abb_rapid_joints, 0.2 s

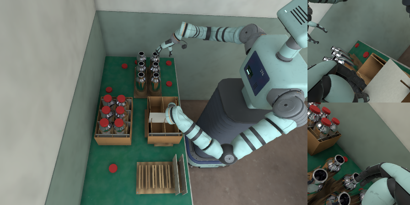R joints 34 51 -14 115 78 -111 73, 500 -285 311, 0 0 -100, 100 -1 0, 60, tips 13 3 105, 20 75 105, 5 76 105. L joints 45 31 -30 88 109 -97 -23, 479 84 221, 3 -6 -100, 7 100 -5, 0, tips 12 -32 104, 20 -45 105, 6 -44 105. Torso joints 305. Base. Camera 640 567 1086, -7 -54 -84, -100 3 6
T_ROB_R: MoveAbsJ [34.2,51.4,-13.9,115.2,77.8,-110.6,73.2], vmax, fine, tool0;
T_ROB_R: g_MoveTo 60.3;
T_ROB_R: Set_thumb [12.7,2.7,104.8];
T_ROB_R: Set_index [19.7,75.3,105.1];
T_ROB_R: Set_middle [5.4,75.8,105.4];
T_ROB_L: MoveAbsJ [45.0,31.0,-30.0,88.1,108.6,-97.2,-23.3], vmax, fine, tool0;
T_ROB_L: g_MoveTo 0.0;
T_ROB_L: Set_thumb [12.3,-32.1,103.8];
T_ROB_L: Set_index [19.7,-44.7,105.0];
T_ROB_L: Set_middle [5.6,-43.8,105.0];
Set_torso [305.1];
Set_base [0.0,0.0,0.0];

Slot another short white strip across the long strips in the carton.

T_ROB_R: g_MoveTo 60.1;
T_ROB_R: Set_thumb [12.8,3.5,104.7];
T_ROB_R: Set_index [19.7,75.0,105.0];
T_ROB_R: Set_middle [5.4,76.0,105.4];
T_ROB_L: MoveAbsJ [44.1,29.5,-30.3,85.1,107.3,-96.2,-26.2], vmax, fine, tool0;
T_ROB_L: g_MoveTo 0.5;
T_ROB_L: Set_thumb [12.5,-37.1,102.4];
T_ROB_L: Set_index [19.3,-42.8,104.8];
T_ROB_L: Set_middle [4.7,-41.5,104.0];
